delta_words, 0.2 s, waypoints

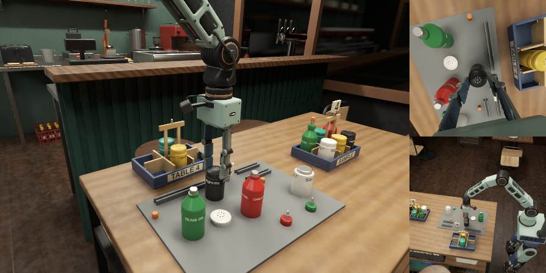R 37 314 578, 1 100 1, -63 0 77, 48. Base. Camera 416, 1 37 93, 100 -2 0

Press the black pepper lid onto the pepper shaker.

R down 6 tipleft 1 close 12 B500500500
